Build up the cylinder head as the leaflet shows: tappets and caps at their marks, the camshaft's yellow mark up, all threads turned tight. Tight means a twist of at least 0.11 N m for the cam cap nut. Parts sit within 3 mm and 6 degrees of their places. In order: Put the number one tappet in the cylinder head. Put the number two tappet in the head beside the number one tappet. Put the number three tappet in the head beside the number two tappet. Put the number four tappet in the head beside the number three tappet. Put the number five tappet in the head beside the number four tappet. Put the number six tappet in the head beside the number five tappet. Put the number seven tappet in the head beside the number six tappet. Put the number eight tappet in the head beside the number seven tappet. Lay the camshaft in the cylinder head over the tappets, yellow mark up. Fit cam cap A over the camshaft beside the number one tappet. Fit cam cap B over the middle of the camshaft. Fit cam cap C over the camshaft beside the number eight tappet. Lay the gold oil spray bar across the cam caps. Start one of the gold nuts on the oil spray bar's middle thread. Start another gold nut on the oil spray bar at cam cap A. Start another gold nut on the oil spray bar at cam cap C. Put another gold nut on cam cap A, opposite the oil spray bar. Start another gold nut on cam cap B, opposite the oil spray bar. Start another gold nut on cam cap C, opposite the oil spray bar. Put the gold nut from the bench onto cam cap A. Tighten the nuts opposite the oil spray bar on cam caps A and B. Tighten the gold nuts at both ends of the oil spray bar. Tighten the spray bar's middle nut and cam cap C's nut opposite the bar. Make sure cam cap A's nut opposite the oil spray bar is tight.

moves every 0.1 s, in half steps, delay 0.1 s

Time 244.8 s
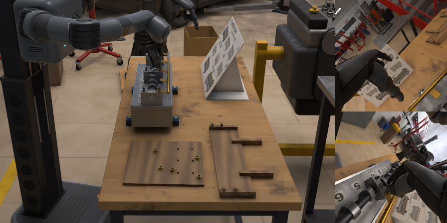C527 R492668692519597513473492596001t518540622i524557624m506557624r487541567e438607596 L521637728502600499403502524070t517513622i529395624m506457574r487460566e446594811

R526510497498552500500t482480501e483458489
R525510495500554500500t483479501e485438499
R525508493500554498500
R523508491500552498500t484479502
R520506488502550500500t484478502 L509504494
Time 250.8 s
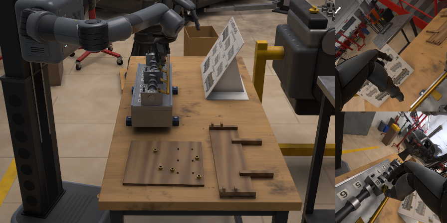C527 R497664689500600507470494595022t516528624i525566624m506566625r487541567e444611603 L522638728501600499403501524070t517513622i529395624m506457574r487460566e447594811

R502500500500498502500
hold
hold
L500500500
hold
hold
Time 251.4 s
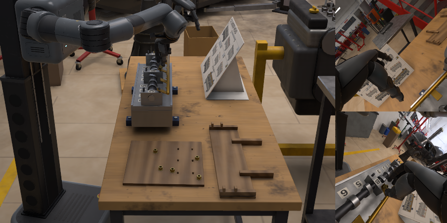C527 R497664689499600507469493595021t517528624i525566624m506566625r487541567e445611604 L522638728501600499403501524070t517513622i529395624m506457574r487460566e447594811

Re500526498 L498500502e498500500
Re497544496
R500500500e498546500
Re498528500
hold
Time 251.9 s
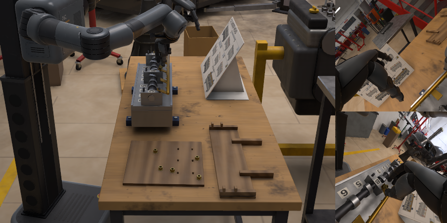C527 R497663689499600507469493595021t517528624i525566624m506566625r487541567e444620604 L522638728501600499403501524070t517513622i529395624m506457574r487460566e446594811

L500500500
hold
hold
R498500500500530500500t500498500i500502500m500502500
R496500501500558500500
R494500499502566500500t500498500
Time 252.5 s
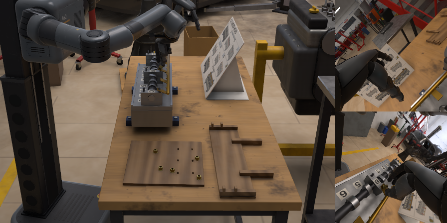C527 R498664689500600507484493598023t517527624i525567624m506567625r487541567e441619599 L522638728501600499403501524070t517513622i529395624m506457574r487460566e446594811

R493502497500564500500
R496502499500560500500e471468467 L500500498
R498500502500554500500
R497500505502548500500 L500502502
R496500503502548500500
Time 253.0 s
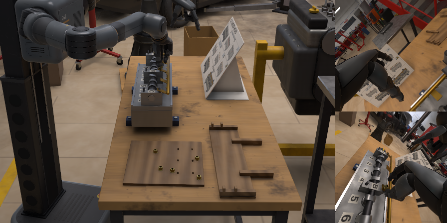C527 R497664689504600506538493592025t517526624i525568624m506568625r487541567e434612591 L522638728501600499403501524070t517513622i529395624m506457574r487460566e447594811

R496500501500548500500
R496500501500550500500 L500498500
R498500500500554500500
R498500502502558500500
R496500503502564500500
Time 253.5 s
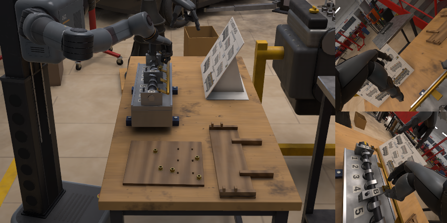C527 R496664689506600504576493564025t517526624i525568624m506568625r487541567e433616591 L522638728501600499403501524070t517513622i529395624m506457574r487460566e446594811

R496500501500564500500
R498500500500540500500
R500500502
R500500500500502500500 L500500498
hold
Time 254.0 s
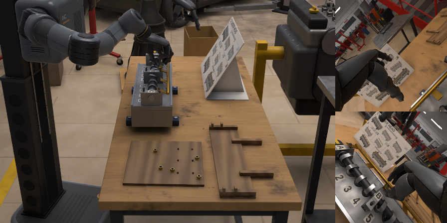C527 R495664690508600502594492533025t517526624i525568624m506568625r487541567e436620594 L522638728501600499403501524070t517513622i529395624m506457574r487460566e446594811

hold
hold
hold
hold
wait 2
R498510500e500498500
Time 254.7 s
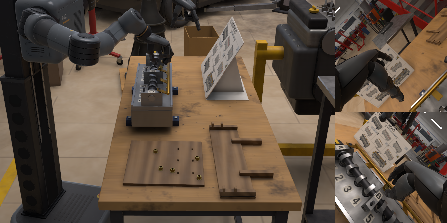C527 R495664690508600502594492533025t517526624i525568624m506568625r487541567e436620594 L522638728501600499403501524070t517513622i529395624m506457574r487460566e447594811

R498518500498500502500
R498518500
R500514500
R500508500
R500504500
